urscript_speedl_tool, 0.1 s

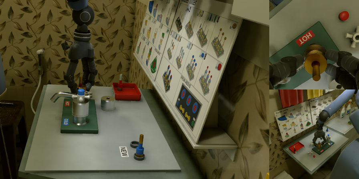R -165 415 1169, -1 100 0, 50 0 86, 39, tips 0 -31 177, 15 30 178, -15 31 178. Camera 510, 3 33 94, 100 -10 0

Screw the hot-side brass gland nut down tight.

speedl(in_tool([-0.003, 0.001, -0.001, 0.01, 0.01, -1.76]), a=5)
rq_move(186)
set_thumb([0.000, -0.011, -0.001])
set_index([0.000, 0.000, 0.000])
set_middle([0.000, 0.000, 0.000])
